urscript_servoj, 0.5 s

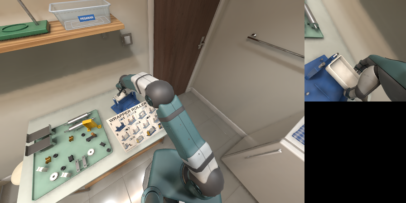R joints -49 49 74 19 -15, 519 545 167, 14 -7 -99, 49 87 0, 52, tips 15 11 124, 21 78 126, 4 77 125. Torso joints 660. Base. Camera 12 189 803, 59 13 -80, 21 -98 0
servoj([-0.8622, 0.8542, 1.2971, 0.3254, -0.2540])
rq_move(117)
set_thumb([0.015, 0.011, 0.124])
set_index([0.021, 0.078, 0.126])
set_middle([0.004, 0.077, 0.125])
set_torso([0.660])
set_base([0.000, 0.000, 0.0000])

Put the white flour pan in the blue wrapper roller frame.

servoj([-0.8622, 0.8674, 1.2984, 0.3097, -0.2534])
rq_move(157)
set_thumb([0.015, 0.019, 0.124])
set_index([0.021, 0.072, 0.124])
set_middle([0.004, 0.074, 0.124])
set_base([0.000, 0.000, 0.0001])
